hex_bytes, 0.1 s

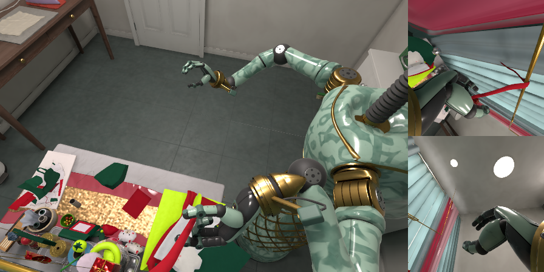R -39 520 582, -81 0 -59, -28 -88 38, 36, tips 13 15 104, 18 64 105, 4 64 105. L -16 342 68, -95 -30 -9, 23 -86 46, 24, tips 12 -14 104, 13 -65 105, 5 -36 62. Camera 1722, 2 83 55, 100 -3 0

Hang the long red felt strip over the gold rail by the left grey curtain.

8008008008008008008D18008008008008008008008008008008008008008008009977FF8638007FD79F806800800800
